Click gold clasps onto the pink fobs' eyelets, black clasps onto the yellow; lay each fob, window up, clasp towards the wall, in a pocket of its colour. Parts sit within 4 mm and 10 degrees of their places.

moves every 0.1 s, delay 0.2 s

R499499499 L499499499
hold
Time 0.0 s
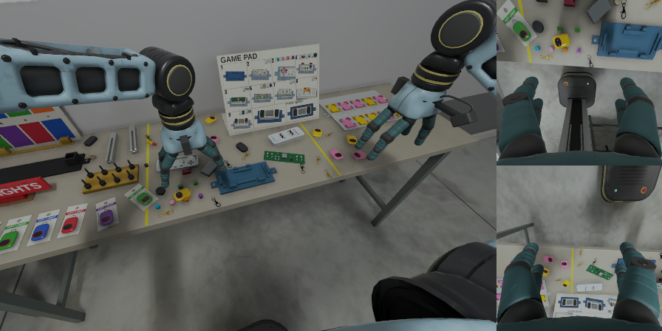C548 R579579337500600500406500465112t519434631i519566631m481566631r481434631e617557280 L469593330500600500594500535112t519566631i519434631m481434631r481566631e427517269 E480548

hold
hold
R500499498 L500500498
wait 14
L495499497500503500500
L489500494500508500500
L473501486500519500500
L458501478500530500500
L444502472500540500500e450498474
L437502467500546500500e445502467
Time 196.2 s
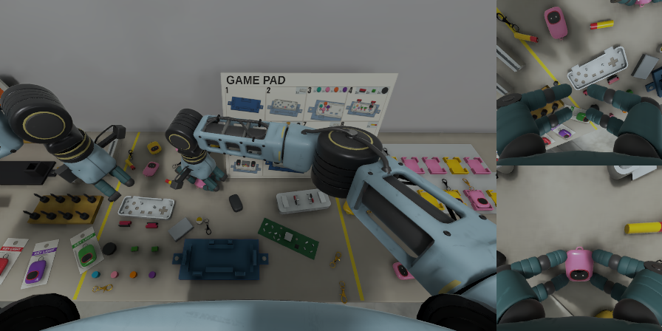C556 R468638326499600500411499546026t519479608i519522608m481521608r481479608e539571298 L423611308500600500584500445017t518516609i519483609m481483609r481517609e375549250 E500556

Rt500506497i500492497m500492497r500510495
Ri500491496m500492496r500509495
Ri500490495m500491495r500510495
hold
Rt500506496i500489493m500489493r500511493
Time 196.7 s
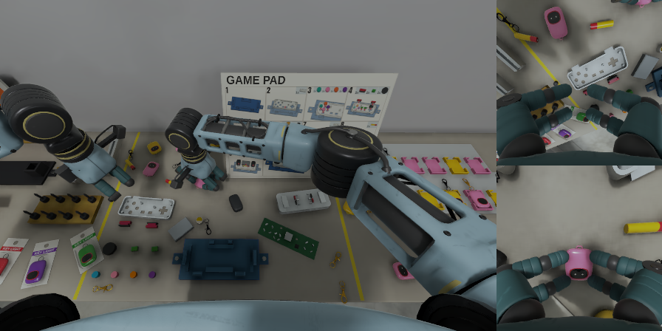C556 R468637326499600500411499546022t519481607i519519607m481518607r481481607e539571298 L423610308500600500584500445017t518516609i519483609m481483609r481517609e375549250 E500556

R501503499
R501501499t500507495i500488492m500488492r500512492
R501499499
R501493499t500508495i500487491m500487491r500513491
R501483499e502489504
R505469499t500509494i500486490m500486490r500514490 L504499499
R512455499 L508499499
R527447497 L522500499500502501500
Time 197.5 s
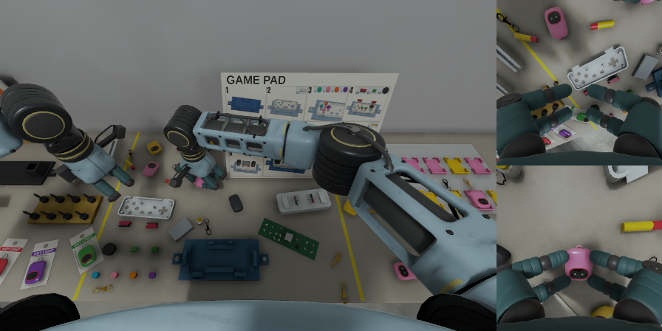C557 R468634326499600500411499546022t519481607i519519607m481518606r481481607e540570298 L424610308500600500584500445017t518516609i519483609m481483609r481517609e375549250 E500556

R547444496 L541500498499505502500
R565449495500499499500 L560499498499507503500
R577459495e572484504 L573499498498508503500e530482566
R581472494499499499500e575489496 L579499498498509503500e543481572
R583485493499499499500e575494487 L582500497498509502500e555483571
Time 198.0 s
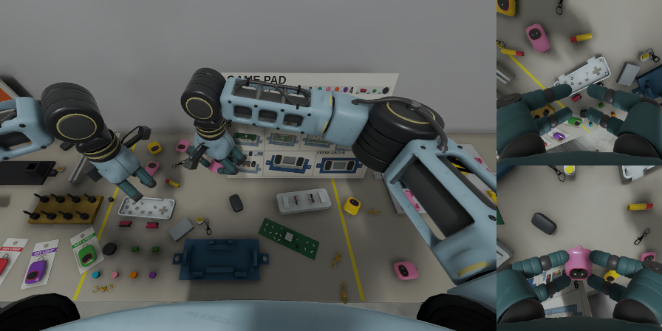C557 R488612325499600501411498546022t519481607i519519607m481518606r481481607e563561303 L441610308497600499580502439017t518516609i519483609m481483609r481517609e381545266 E500556

R583494492e574498479 L582500497498509502500e563487566
R583498492499499499500e571499472 L583499496498509502500e570491559
R583500492e568498465 L583499496497509502500e576497551
R583500493499499499500 L583499496497509501500e578500541
R583500493 L583500497497510501500e582503532
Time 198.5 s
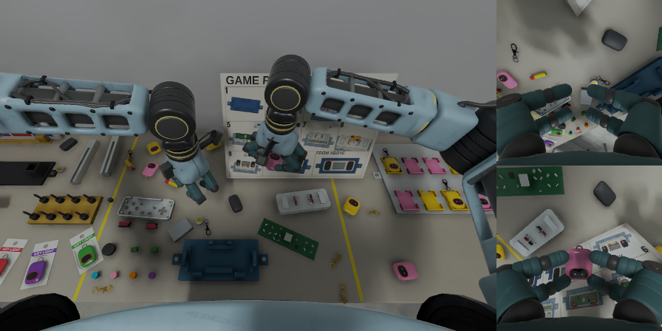C557 R522608322498600501410498544022t519481607i519519607m481518606r481481607e594559294 L475611307491600495571503429017t518516609i519483609m481483609r481517609e407539294 E500556

R583500493499499498500i500485489r500515490 L583500497498510501500e584506523
R582500493 L583501497498509501500e585508514
R582500493 L583502497498509501500e585512505
R575501493499499499500 L577508497498508501500e580516497
R563503494 L567517497498508501500e571518490
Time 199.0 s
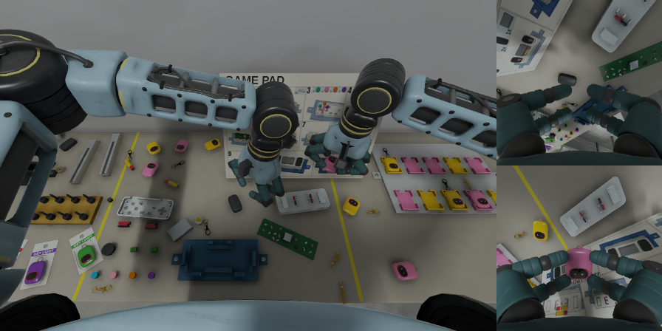C557 R553608320499600501410499543022t519481607i519519607m481518606r481481607e613557277 L507611306487599492561502421017t518516609i519483609m481483609r481517609e435540303 E500556

R545505495 L549523498498506500500
R526506497 L529524499
R511505498 L513518500
L503511501
hold
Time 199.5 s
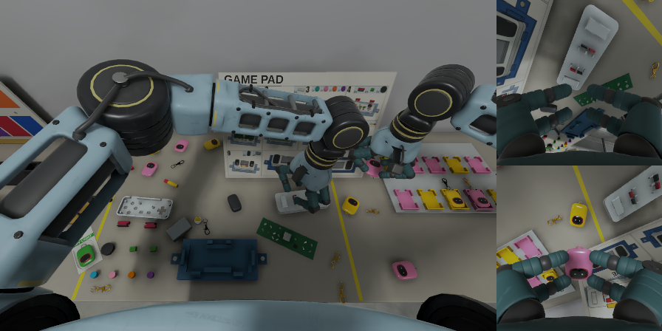C556 R575610318499600500410499543022t519481607i519519607m481518606r481481607e623554259 L529618305484598490554500416017t518516609i519483609m481483609r481517609e463547301 E500556

hold
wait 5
R498499499
L498500499
hold
R498499499
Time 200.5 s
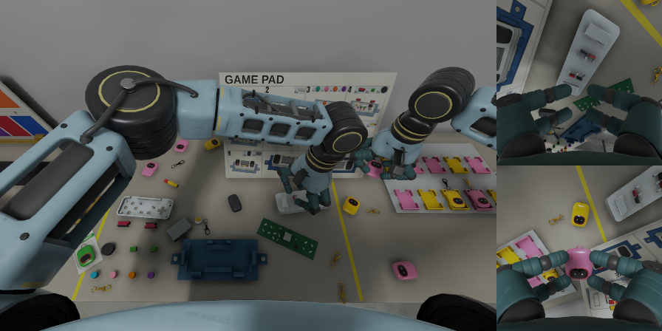C557 R575610318500600500410500543022t519481607i519519607m481518606r481481607e623555259 L530620306485598491554500416017t518516609i519483609m481483609r481517609e464549300 E500556

L498499499
hold
L499499499
B500499500
B498494500
B494483500
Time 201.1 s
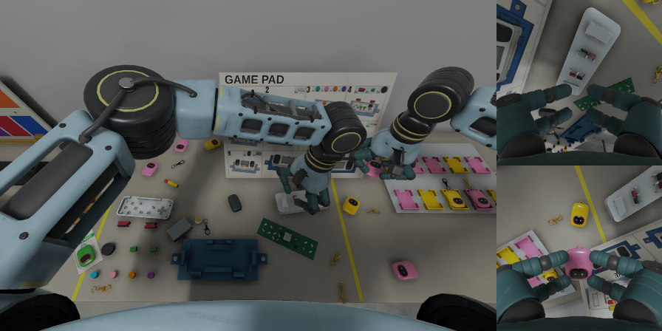C557 R575610318500600500410500543022t519481607i519519607m481518606r481481607e623555259 L530620306485598491554500416017t518516609i519483609m481483609r481517609e464549300 E500556

B490471500
B487461499
B484454499
B483449499
B483448499
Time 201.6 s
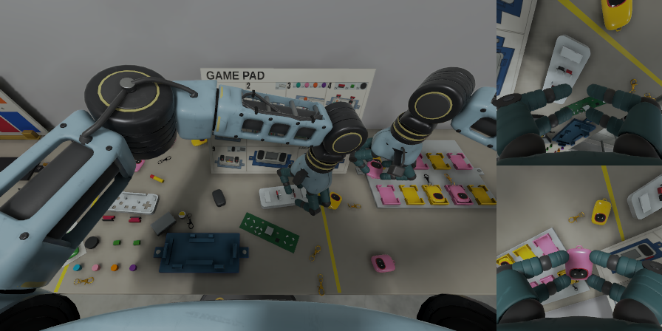C557 R575610318500600500410500543022t519481607i519519607m481518606r481481607e621555259 L530620305485598491554500416017t518516609i519483609m481483609r481517609e462549301 E500556

B483450499
R498499500 B484454500
B487461500
B490471500
B494482499
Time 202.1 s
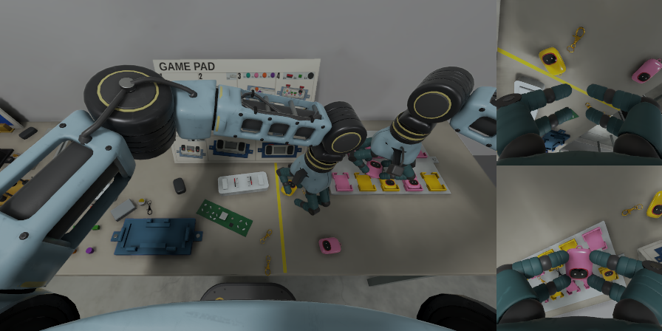C556 R575610318500600500410500543022t519481607i519519607m481518606r481481607e620555260 L530620306485598491554500416017t518516609i519483609m481483609r481517609e461549301 E500556

hold
hold
hold
hold
hold
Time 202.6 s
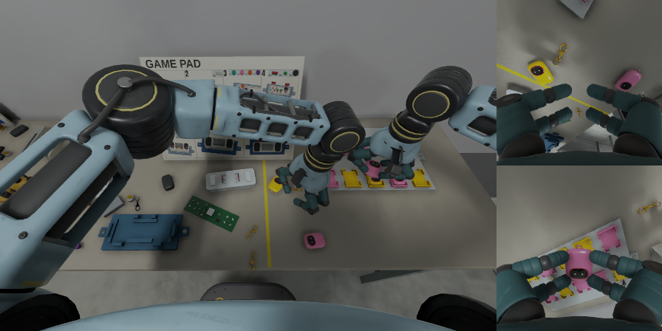C557 R575610318500600500410500543022t519481607i519519607m481518606r481481607e623555259 L530620306485598490554500416017t518516609i519483609m481483609r481517609e464549300 E500556

hold
hold
hold
R499499505 L499499506
R499499512 L499499513
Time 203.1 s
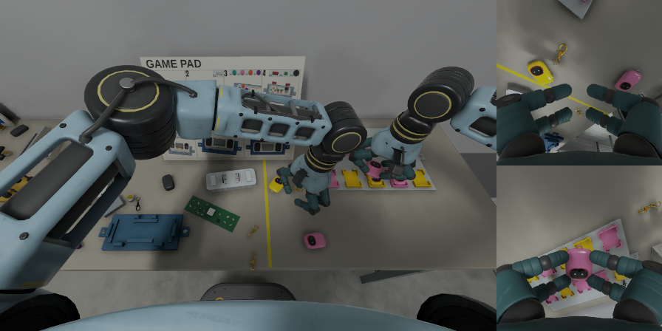C557 R575610318500600500410500543022t519481607i519519607m481518606r481481607e623555259 L530620306485598491554500416017t518516609i519483609m481483609r481517609e464549300 E500556

R500499529 L500500522
R499499544 L499502526
R499499547 L499507521
R499499541 L499512511
R499499526 L499516503
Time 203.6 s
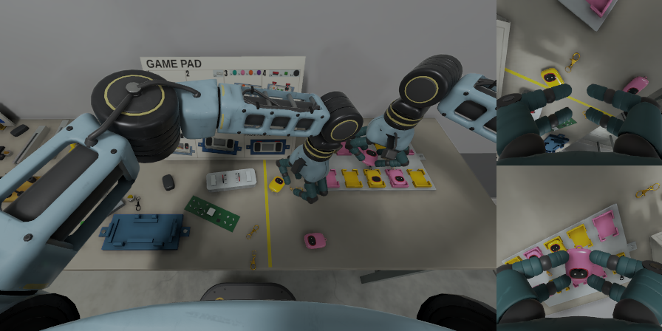C557 R575610331500600499410500543022t519481607i519519607m481518606r481481607e619556268 L530621314485598490554500416017t518516609i519483609m481483609r481517609e466551299 E500556

R499498512 L499516499
Rt500508495i500485488 L499512499
L499506499
hold
L499501499
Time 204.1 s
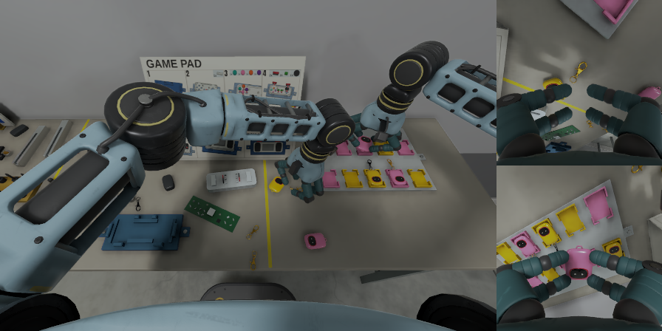C557 R575610338500600500410500543022t519481607i519519607m481518606r481481607e616557273 L530627315485598490554500416017t518516609i519483609m481483609r481517609e467554299 E500556

hold
hold
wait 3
L499496499
L499492499500501499500
L499485499499507498500
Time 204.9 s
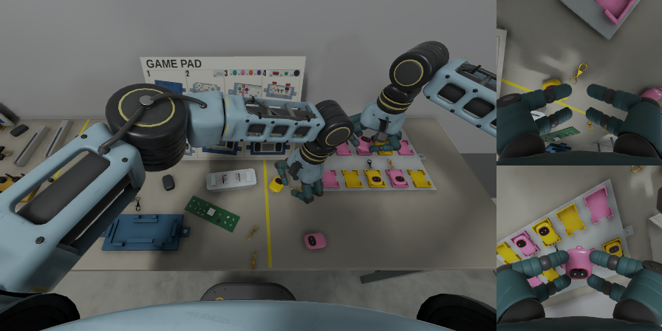C557 R575610338500600500410500543022t519481607i519519607m481518606r481481607e616557273 L530627315485598491554500416017t518516609i519483609m481483609r481517609e467554299 E500556

L500479499498515497500
L500479500497529495500e496490503
L501483500496542493500e494492502
L501490500495552491500e494497503
L501495500495557490500e493500503
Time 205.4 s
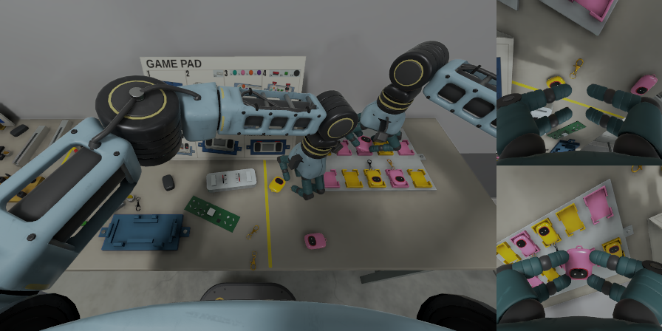C557 R575610338500600500410500543022t519481607i519519607m481518606r481481607e616557273 L530621315487599491540497408017t518516609i519483609m481483609r481517609e465552300 E500556

L501498500496559490500
L502499500496560490500
L502500500497561491500
L501500500498561491500e495505502
L501500500500561491500
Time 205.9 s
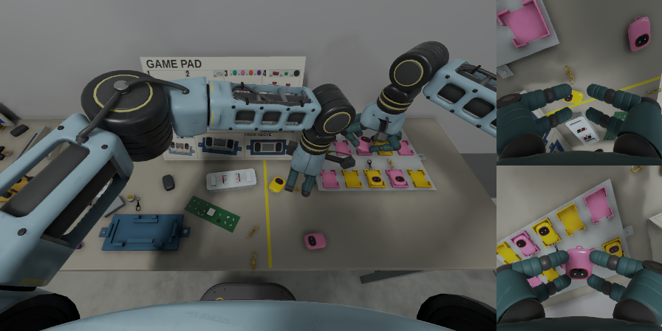C557 R575610338500600500410500543022t519481607i519519607m481518606r481481607e616557273 L532619316494600492459491409017t518516609i519483609m481483609r481517609e461551301 E500556

L501499500501561491500
L502499500501561491500e495501502
Re499496502 L502499500502561492500
L502499500503561492500
L501499500504560492500
